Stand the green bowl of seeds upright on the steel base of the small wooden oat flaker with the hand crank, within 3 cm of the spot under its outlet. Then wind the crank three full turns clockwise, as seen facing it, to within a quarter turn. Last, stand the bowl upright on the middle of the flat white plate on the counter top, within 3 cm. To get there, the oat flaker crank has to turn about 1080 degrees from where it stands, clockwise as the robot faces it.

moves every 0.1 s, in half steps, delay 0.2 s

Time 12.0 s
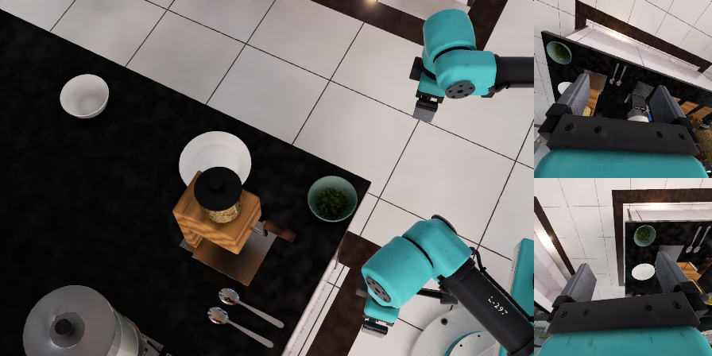C566 R573790419500600500467500405094 L540790312500600500468500405094

hold
R497508500
R492518501499498502494
R483540501498496506500
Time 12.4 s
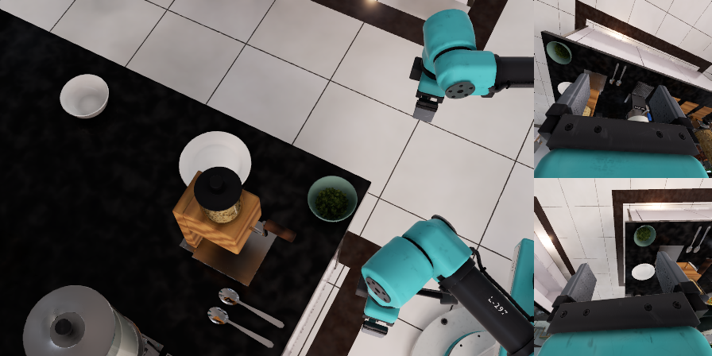C566 R573791419499600500467500405094 L540790312500600500468500405094

R475562502495496509493
R466580505492494512500
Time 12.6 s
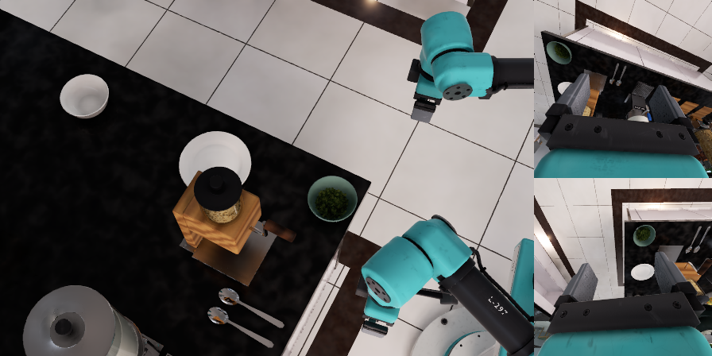C566 R572793419498600500468499405088 L540790312500600500468500405094

R462592507494492513495
R462594504494492513500
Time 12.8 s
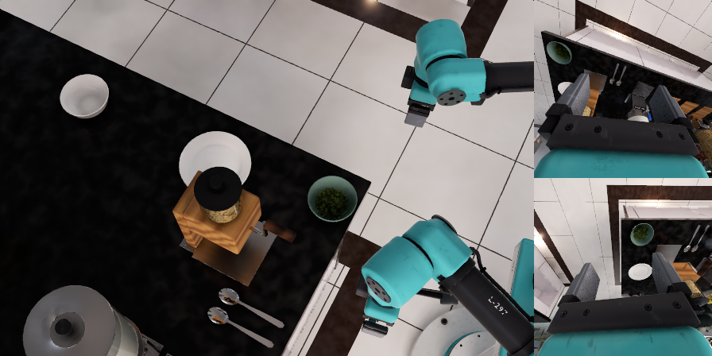C566 R569801420495600497470496405083 L540790312500600500468500405094

R460596503493494515494
R461594506493494515500
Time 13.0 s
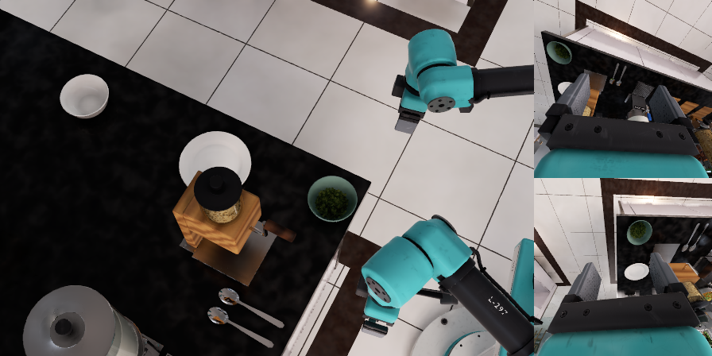C566 R565812420490599495474493404078 L540790312500600500468500405094

R459596504494492516495
R459596504494492516500
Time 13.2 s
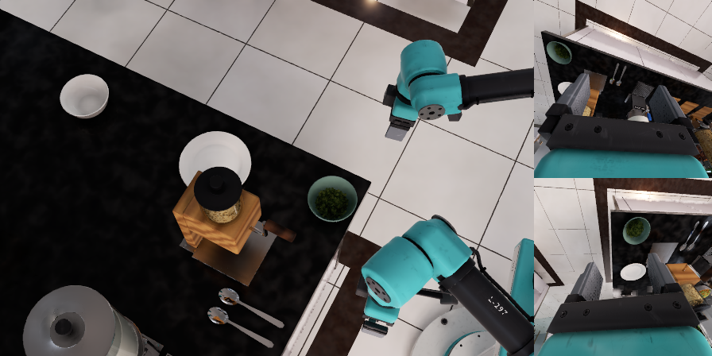C566 R560822421485599492476488404072 L540790312500600500468500405094

R461596506493492515494
R459596504494492513500
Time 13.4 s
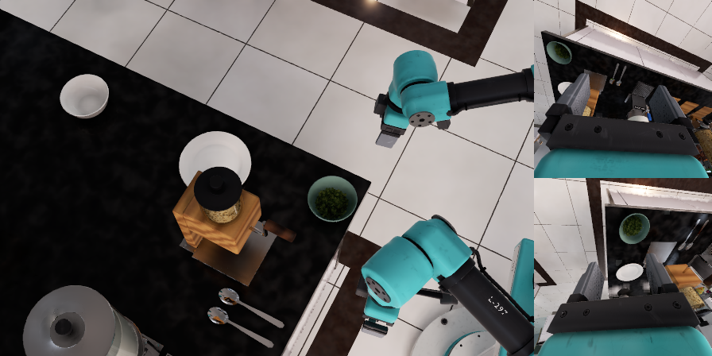C566 R556833421480597489480485403067 L540790312500600500468500405094

R459594504494492513495
R462594504493494515500
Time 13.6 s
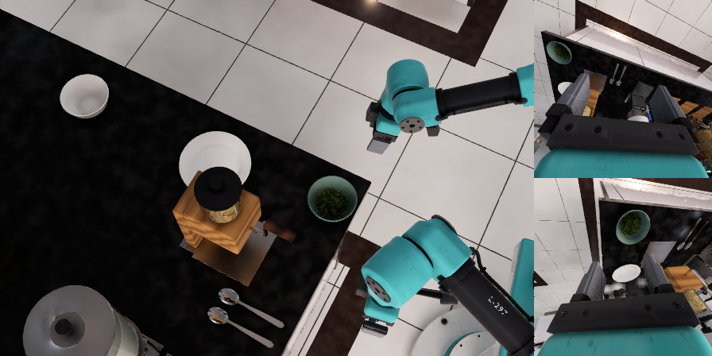C566 R551843422475596485484481403061 L540790312500600500468500405094

R462594504493494515494
R459596504494492513500
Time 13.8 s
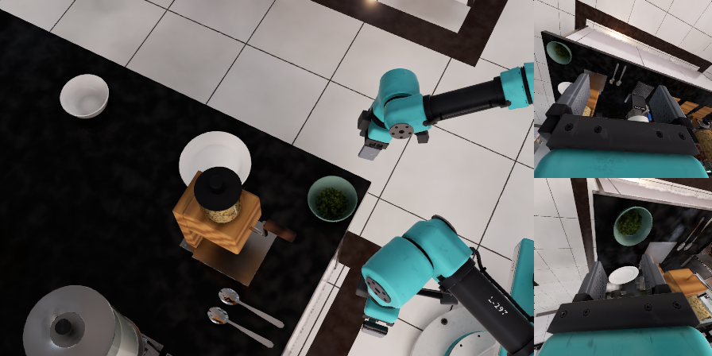C566 R547854422471594482488478403056 L540790312500600500468500405094

R459596504494492513496
R464590505494494513500
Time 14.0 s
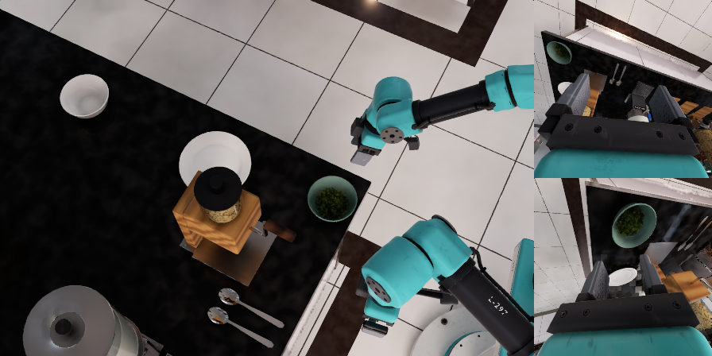C566 R542864423467592479492475404050 L540790312500600500468500405094

R466584505494494513500
R472564502495494512500
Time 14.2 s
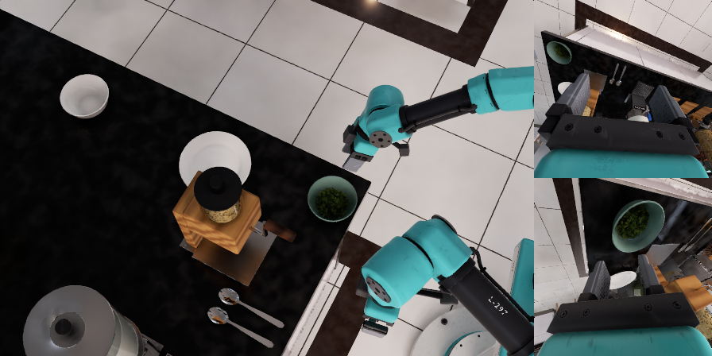C566 R538874423463590476496472404046 L540790312500600500468500405094

R482542503496496507500
R492522501
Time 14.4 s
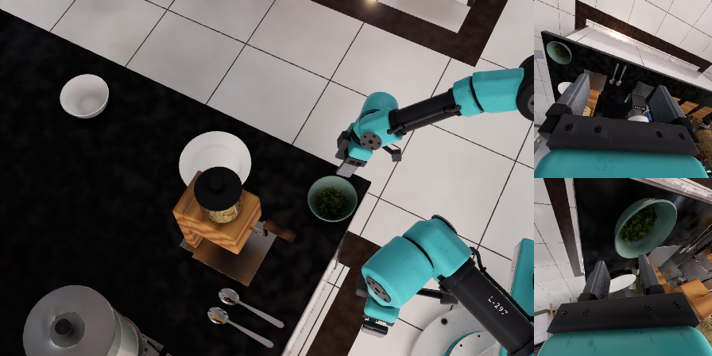C566 R535883424460587473499470405046 L540790312500600500468500405094

R497508500
hold
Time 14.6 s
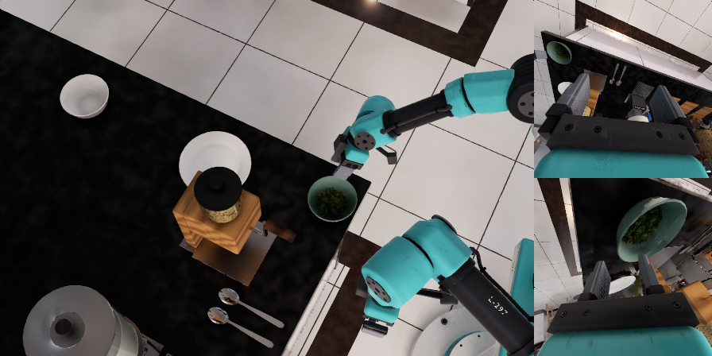C566 R533887424458586471501469405046 L540790312500600500468500405094

hold
R500502500500500500497
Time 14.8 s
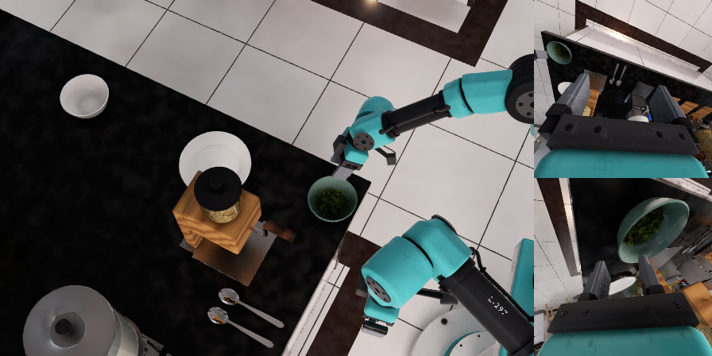C566 R533887424458586471501469405046 L540790312500600500468500405094

R497508497
R493516496500500500496
R485526493
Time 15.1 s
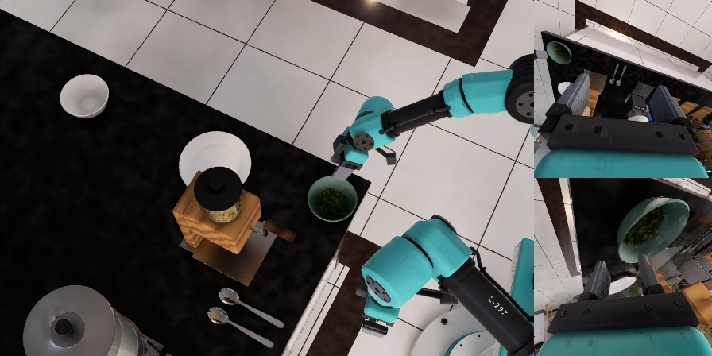C566 R533887424458586471501469405043 L540790312500600500468500405094

R482536490500500500497
R479544487
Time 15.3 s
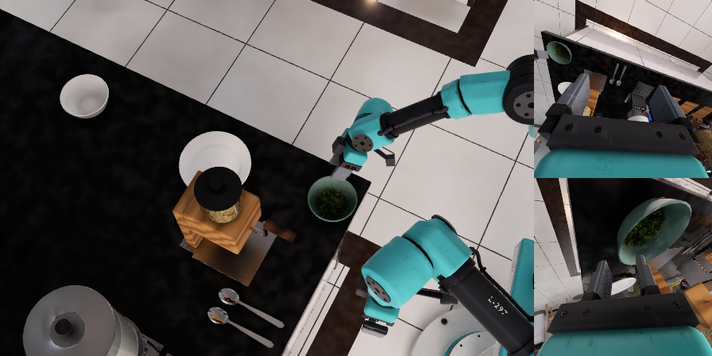C566 R532889423458586471501469405039 L540790312500600500468500405094

R479540490
R484532491
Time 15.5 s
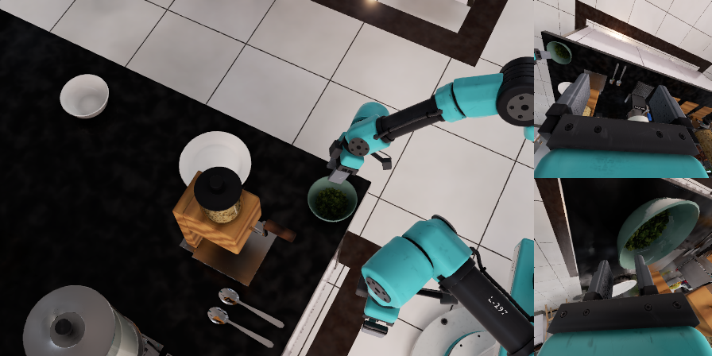C566 R530893422458586471501469405036 L540790312500600500468500405094

R491520495
R494510498
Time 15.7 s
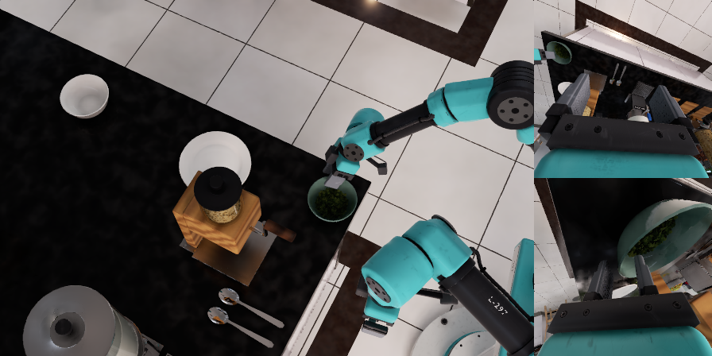C566 R527898421458586471501469405036 L540790312500600500468500405094

hold
hold
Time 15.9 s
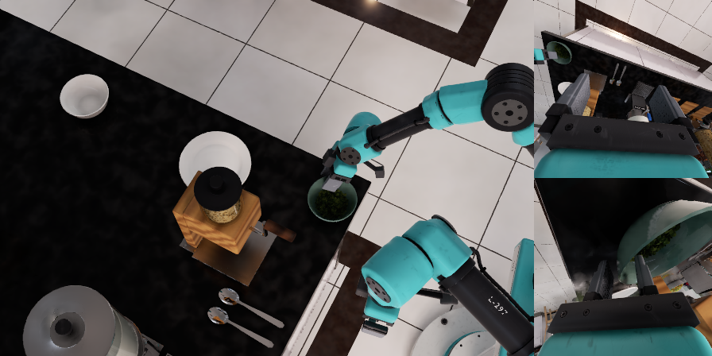C566 R526900420458586471501469405036 L540790312500600500468500405094

R500500500500500500464
hold
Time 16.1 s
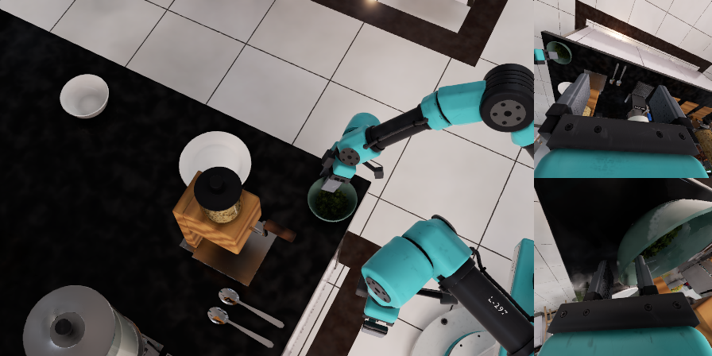C566 R526901420458586471501469405036 L540790312500600500468500405094

hold
hold
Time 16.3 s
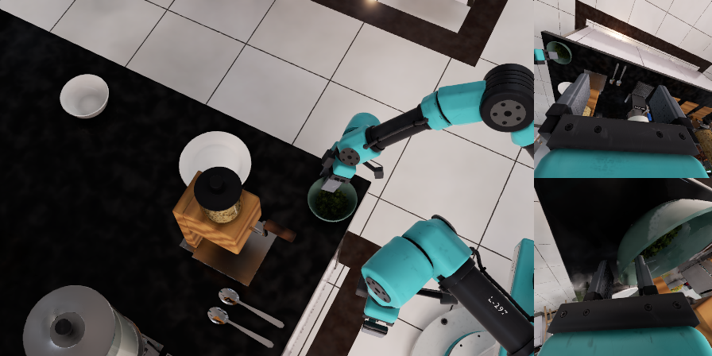C566 R526901420458586471501469405032 L540790312500600500468500405094

hold
hold
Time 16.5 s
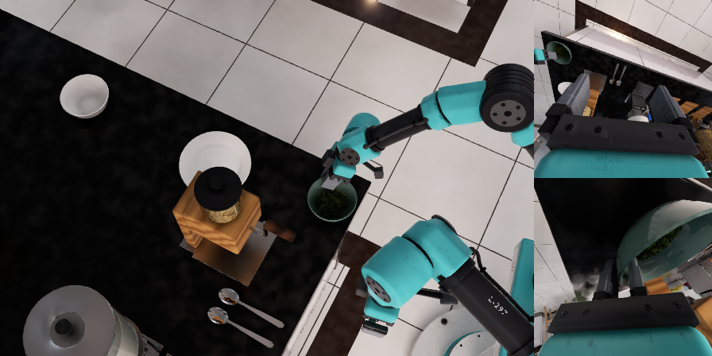C566 R526901420458586471501469405014 L540790312500600500468500405094

hold
R500500500500500500500
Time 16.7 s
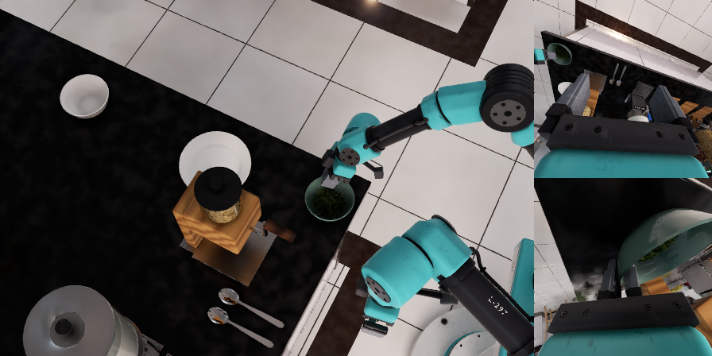C566 R526901420458586471501469405010 L540790312500600500468500405094

hold
hold
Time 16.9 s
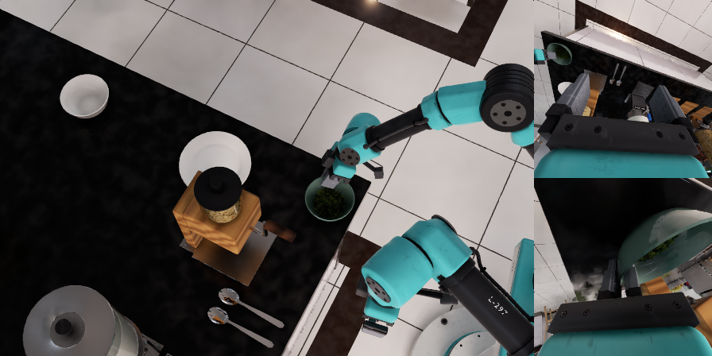C566 R526901420458586471501469405009 L540790312500600500468500405094

R497488497
R488476495500504500500
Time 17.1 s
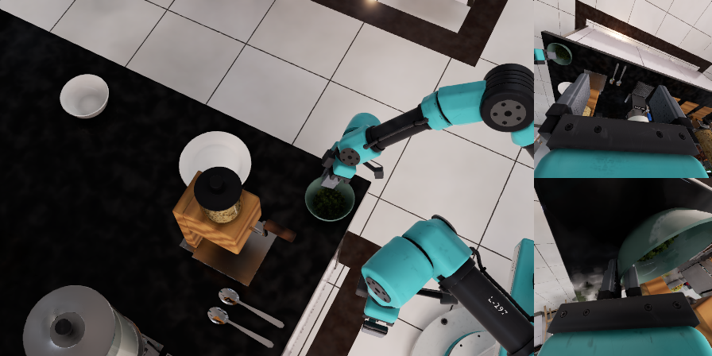C566 R526901420458586471501469405009 L540790312500600500468500405094

R469466487496512502500
R446464477492520501500
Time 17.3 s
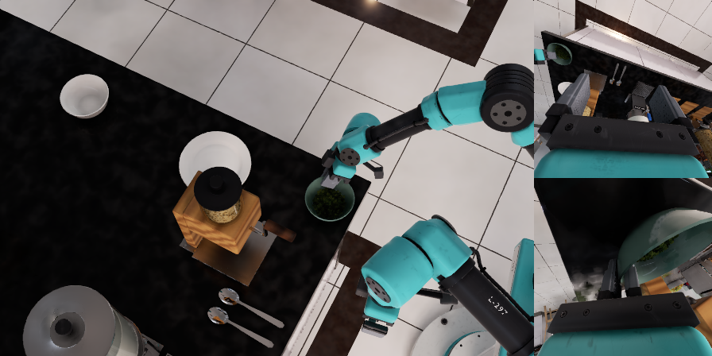C566 R526900420458586472501469405009 L540790312500600500468500405094

R425478467489526501500
R412498461487532502500
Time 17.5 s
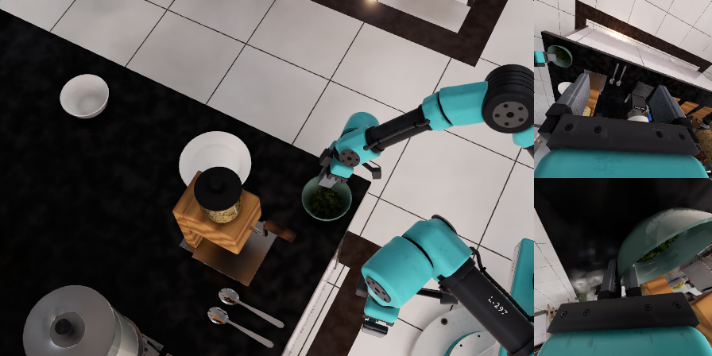C566 R523896419457586473497468405009 L540790312500600500468500405094

R406506458489534504500
R409506458489532504500
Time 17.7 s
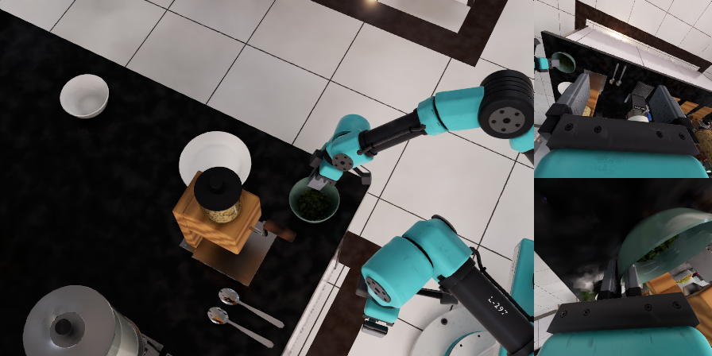C566 R515894416454585474488465407009 L540790312500600500468500405094

R417508462492526503500
R425508467493520502500
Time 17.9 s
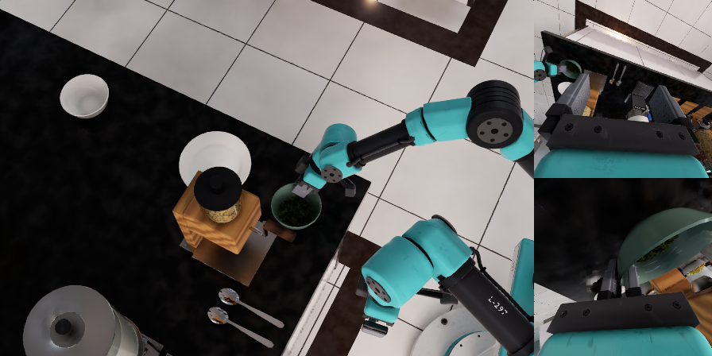C566 R504894411450583477476461411009 L540790312500600500468500405094

R430508471495516503500
R433508473495514503500
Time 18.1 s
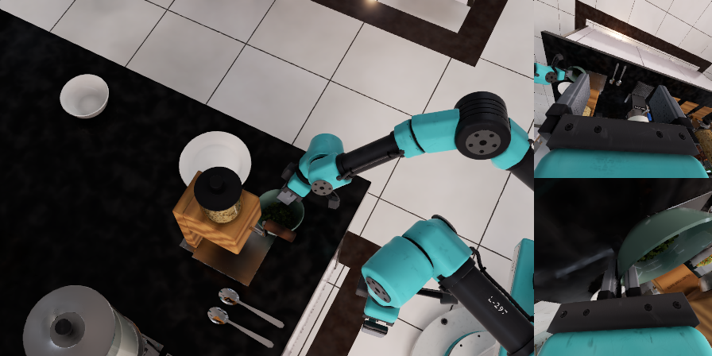C566 R495895407447582480468458415009 L540790312500600500468500405094

R436510473495512503500
R442508476495510503500
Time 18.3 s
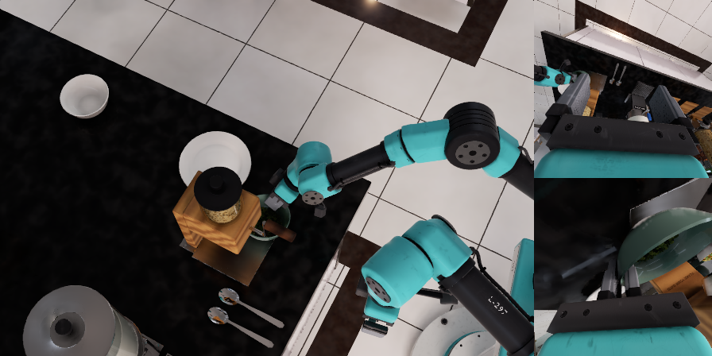C566 R487896404445581481462456418009 L540790312500600500468500405094

R456510480497506503500
R471510485
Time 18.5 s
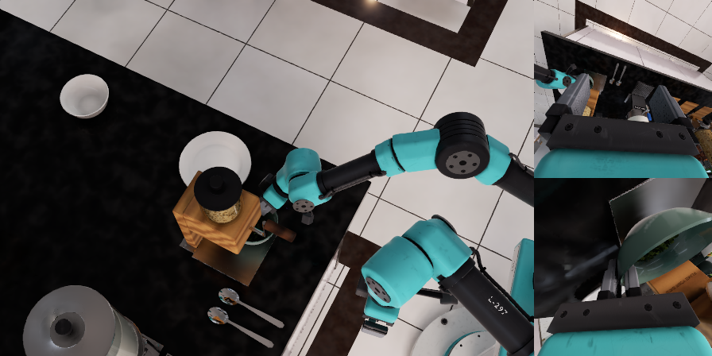C566 R480897401444581483459454421009 L540790312500600500468500405094

R481510489
R488510489
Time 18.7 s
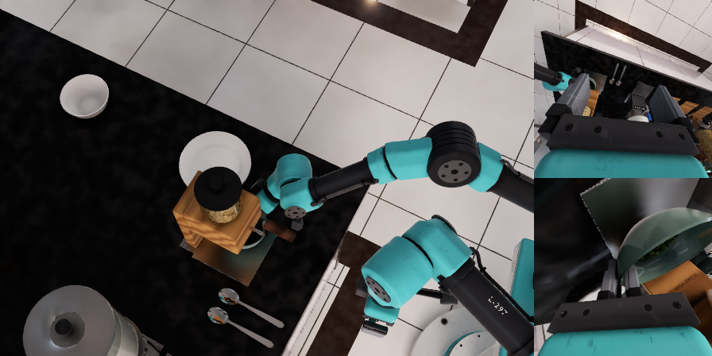C566 R475898399443580483457453423009 L540790312500600500468500405094

R495506493
hold
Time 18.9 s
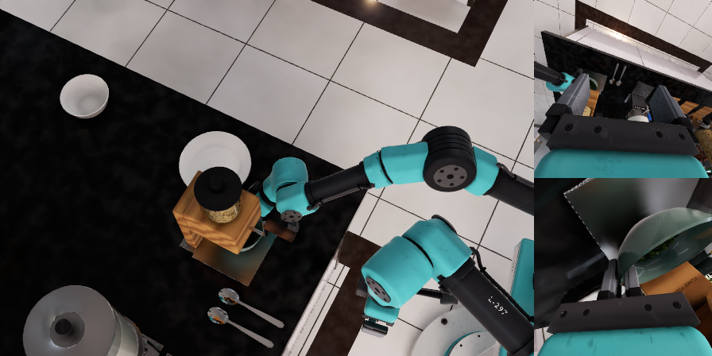C566 R472900398443580484457453423009 L540790312500600500468500405094

hold
R500502500
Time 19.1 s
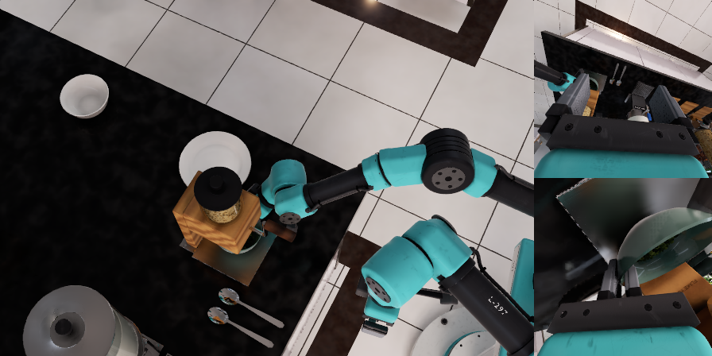C566 R472900397442580484457453423009 L540790312500600500468500405094

hold
R500502500500502500535
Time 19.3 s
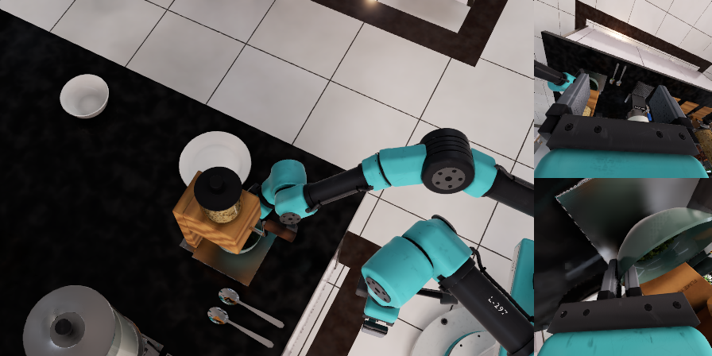C566 R472900397442580484457453423009 L540790312500600500468500405094

hold
R498500499
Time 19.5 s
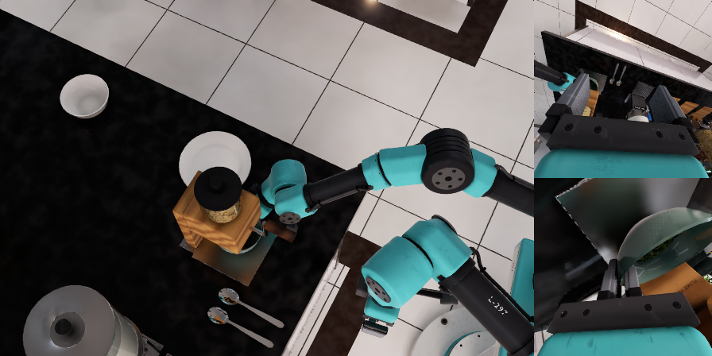C566 R472900397442580483457453423009 L540790312500600500468500405094

R500498500
R500498500
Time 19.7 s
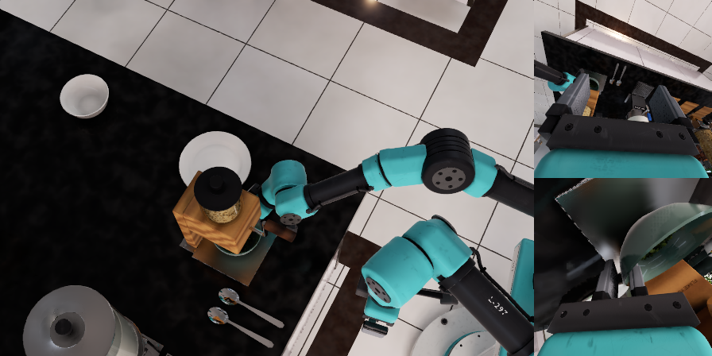C566 R472900397442580484457453423024 L540790312500600500468500405094

hold
hold
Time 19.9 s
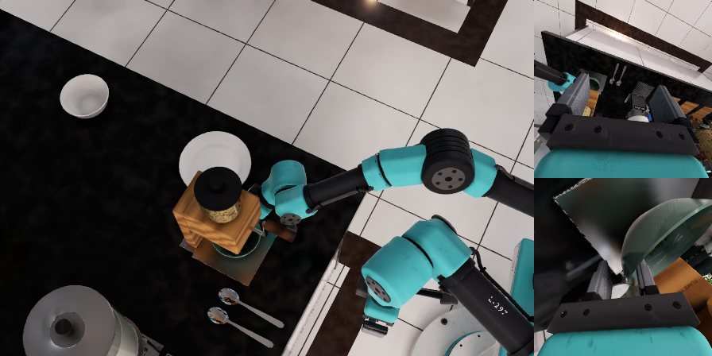C566 R472900397442580484457453423042 L540790312500600500468500405094

R502498501
R509490502
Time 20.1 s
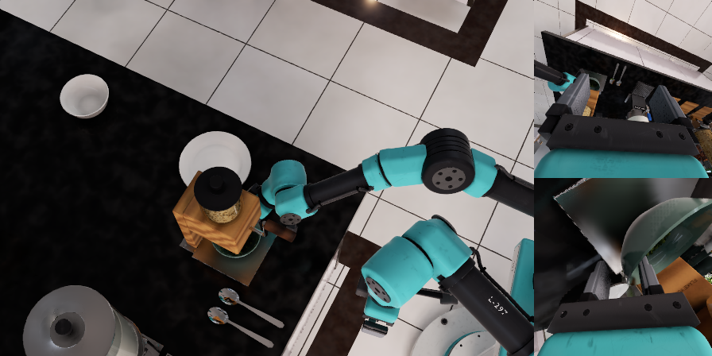C566 R472900397442580484457453423044 L540790312500600500468500405094

R517476504
R532452509497498500500
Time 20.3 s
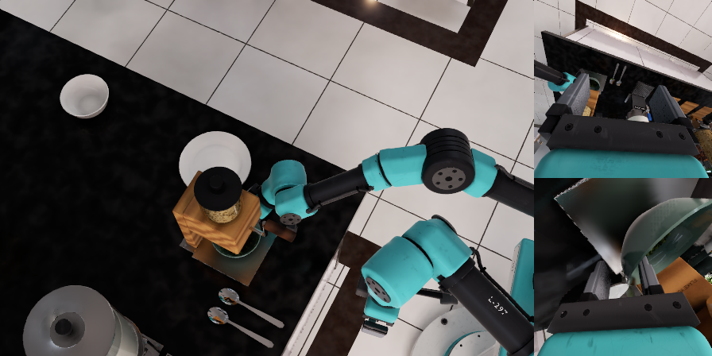C566 R472900397442580484457453423044 L540790312500600500468500405094

R545432512493498502503
R553420509483498507500
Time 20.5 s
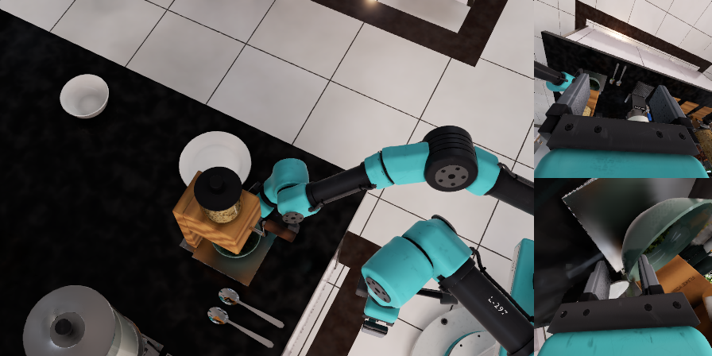C566 R474898397442580484457453423044 L540790312500600500468500405094

R554416505474498512500
R554412502468498515500
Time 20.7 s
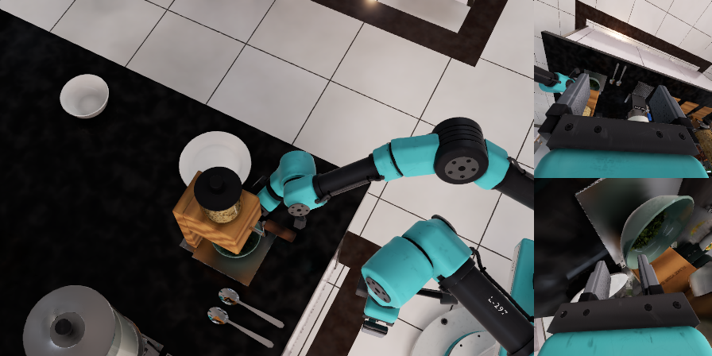C566 R478890399441579482458451424047 L540790312500600500468500405094

R552414495466496515503
R548412481463496515500
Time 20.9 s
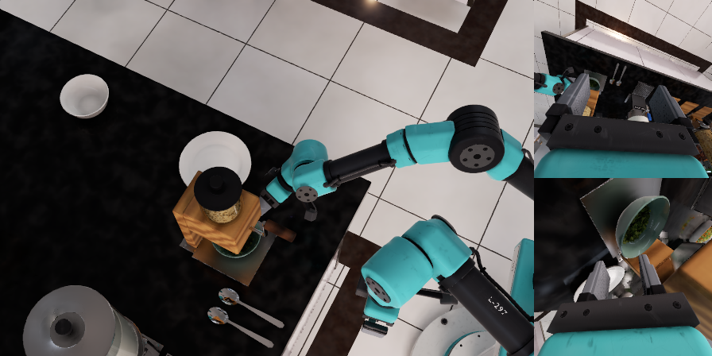C566 R484881399438574474461442429047 L540790312500600500468500405094

R544412464463496515500
R540414448466494515500
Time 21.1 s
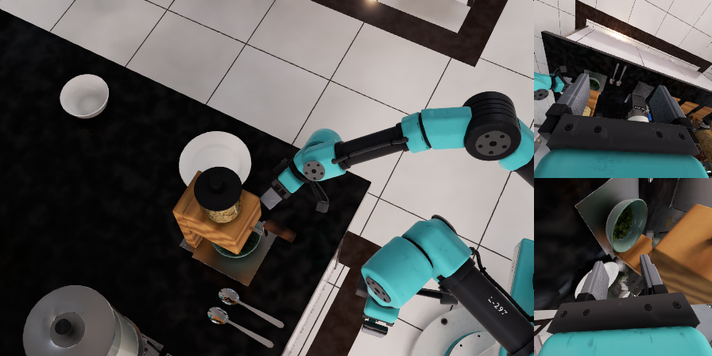C566 R490872399434566465465431436050 L540790312500600500468500405094

R535416435468494515503
R530418426468496515500
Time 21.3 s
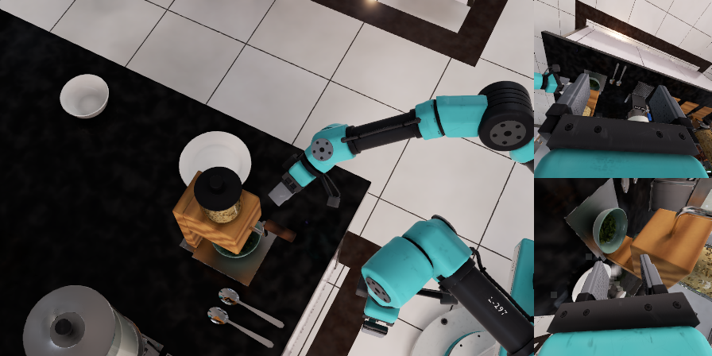C566 R495862395431557456470421446050 L540790312500600500468500405094

R527424420470496513500
R524430420474496512500
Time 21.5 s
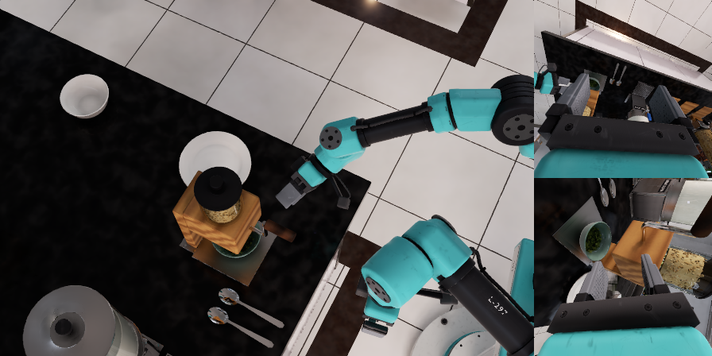C566 R499853388428547449476414455053 L540790312500600500468500405094

R522438429475496510500
R518454449482498508500
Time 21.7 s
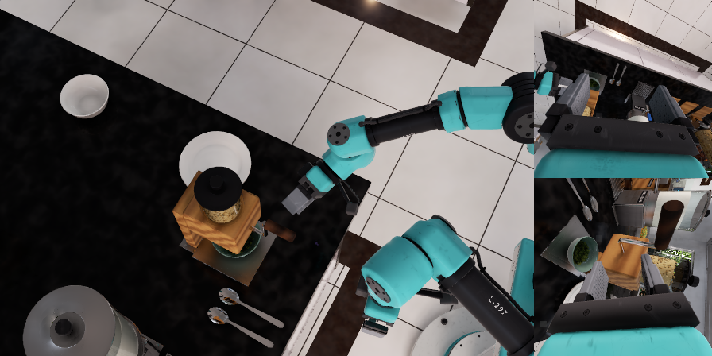C566 R502845379427537443481409464053 L540790312500600500468500405094

R509472468489498506500
R503488484
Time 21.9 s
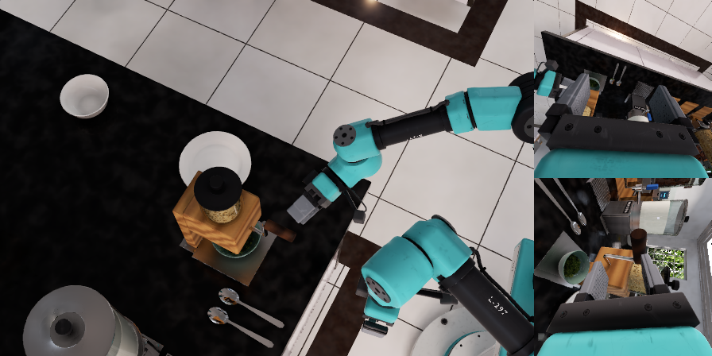C566 R505838371426529439485405472053 L540790312500600500468500405094

R501496496
R500498500
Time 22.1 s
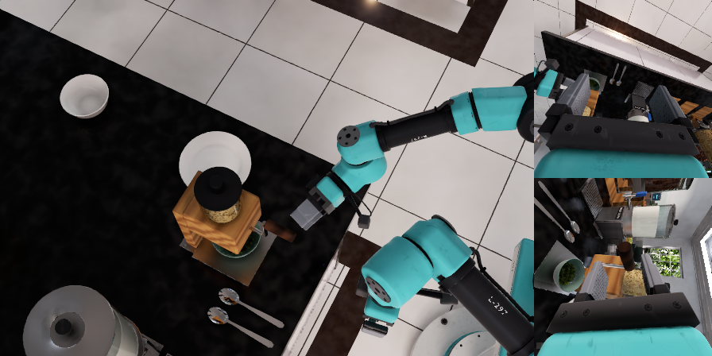C566 R506835368426525438487404476053 L540790312500600500468500405094

hold
hold
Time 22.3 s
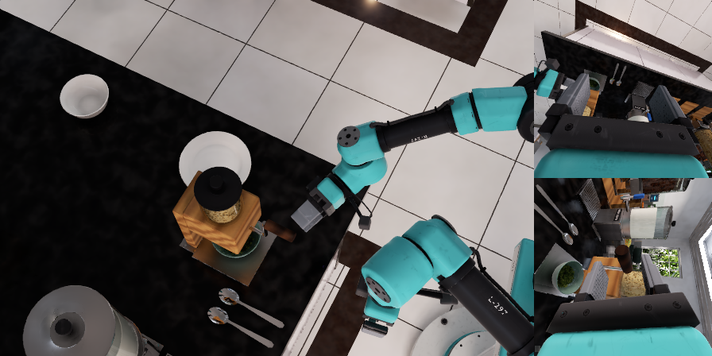C566 R506834367426524438488404477053 L540790312500600500468500405094

R494502495
R486504488498500499494
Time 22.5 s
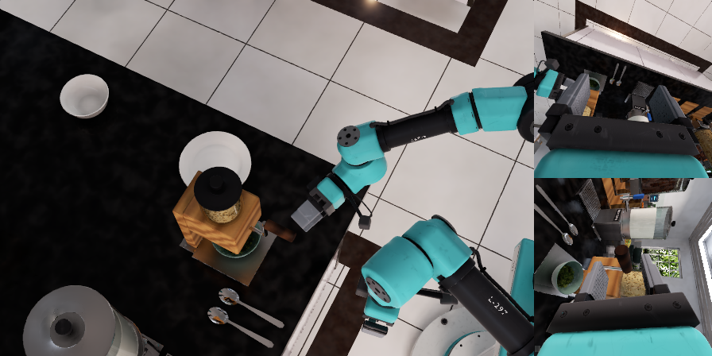C566 R506834367426524437488403477053 L540790312500600500468500405094

R475508481
R464512474500500500490
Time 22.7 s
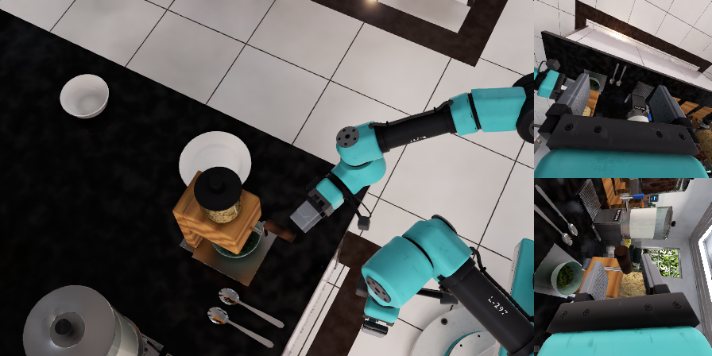C566 R505835366426524437488403477053 L540790312500600500468500405094

R461512469
R462512470
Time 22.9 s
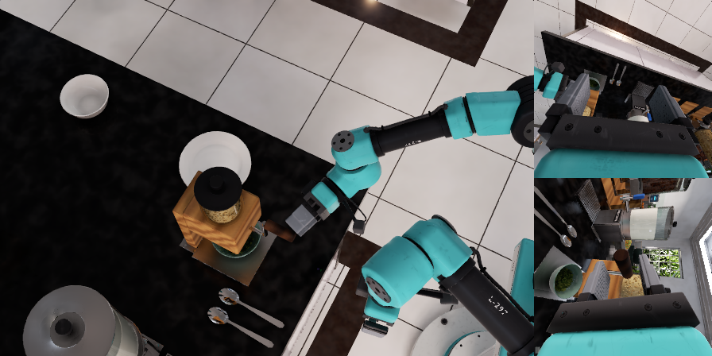C566 R502836364426524437487403477043 L540790312500600500468500405094

R472510478
R481506486
